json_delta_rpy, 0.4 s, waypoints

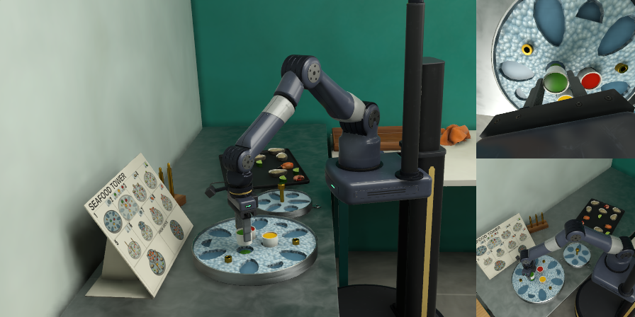R 508 367 83, 0 0 -100, 26 -96 0, 47. Base. Camera 588 1719 761, -6 -95 -32, -99 8 -7

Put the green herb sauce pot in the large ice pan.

{"arm": {"position": {"x": -0.8, "y": -0.4, "z": -13.0}, "grip": 0.37}, "base": {"forward": 0.1, "left": -0.1, "turn_left": 0.0}}
